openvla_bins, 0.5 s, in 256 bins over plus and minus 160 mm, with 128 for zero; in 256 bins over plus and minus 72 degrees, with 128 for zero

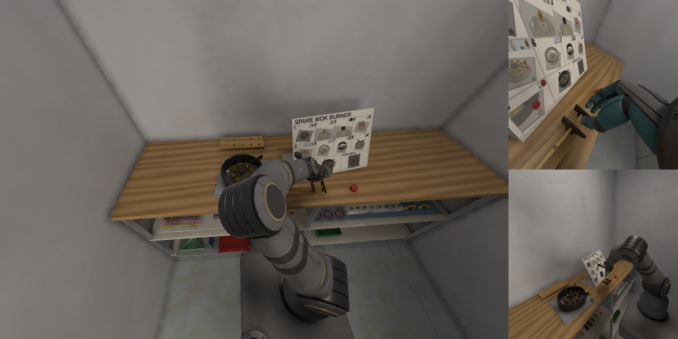R 267 30 715, 2 34 94, 98 -18 4, 15, tips 13 25 104, 20 53 105, 5 53 105. Base. Camera 694, 0 -65 -76

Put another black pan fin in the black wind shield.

129 148 149 128 134 136 48 128 128 128 128 128 128 128 128 128 128 128 128
